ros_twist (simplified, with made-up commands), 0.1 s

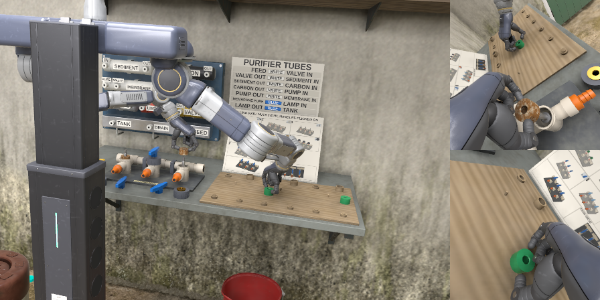R 476 -487 19, 0 0 -100, 86 51 0, 30, tips 16 16 107, 16 78 107, 6 43 74, -10 40 66, -22 39 60. L 493 -131 131, 0 0 -100, -1 100 0, 19, tips 17 -23 107, 17 -70 108, 6 -45 63, -10 -42 56, -22 -42 51. Base. Camera -1054 -605 582, 95 19 -26, 21 -97 7

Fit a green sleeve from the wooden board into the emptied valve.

right_twist: {linear: {x: 0.000, y: 0.000, z: 0.000}, angular: {x: 0.00, y: 0.00, z: 0.00}}
right_gripper: {position: 0.015}
right_thumb: {thumb_x: 0.000, thumb_y: 0.040, thumb_z: 0.000}
right_index: {index_x: 0.000, index_y: -0.040, index_z: 0.000}
right_middle: {middle_x: 0.000, middle_y: 0.000, middle_z: 0.000}
right_ring: {ring_x: 0.000, ring_y: 0.000, ring_z: 0.000}
right_little: {little_x: 0.000, little_y: 0.000, little_z: 0.000}
left_twist: {linear: {x: 0.000, y: 0.000, z: 0.000}, angular: {x: 0.00, y: 0.00, z: 0.00}}
left_gripper: {position: 0.004}
left_thumb: {thumb_x: 0.000, thumb_y: 0.000, thumb_z: 0.000}
left_index: {index_x: 0.000, index_y: 0.000, index_z: 0.000}
left_middle: {middle_x: 0.000, middle_y: 0.000, middle_z: 0.000}
left_ring: {ring_x: 0.000, ring_y: 0.000, ring_z: 0.000}
left_little: {little_x: 0.000, little_y: 0.000, little_z: 0.000}
cmd_vel: {linear: {x: 0.000, y: 0.000}, angular: {z: 0.00}}
